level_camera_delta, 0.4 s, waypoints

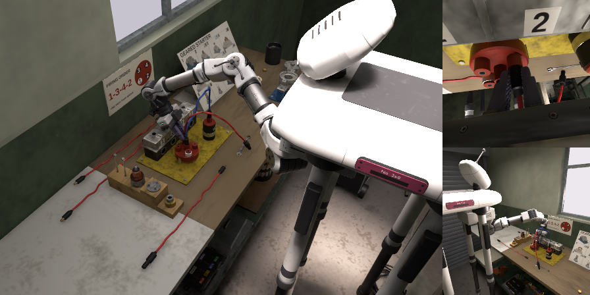R -114 1042 1180, 53 83 -19, 34 0 94, 16. Base. Camera 1145, 3 68 73, 100 -4 0

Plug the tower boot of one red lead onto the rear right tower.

R500498499500500500515
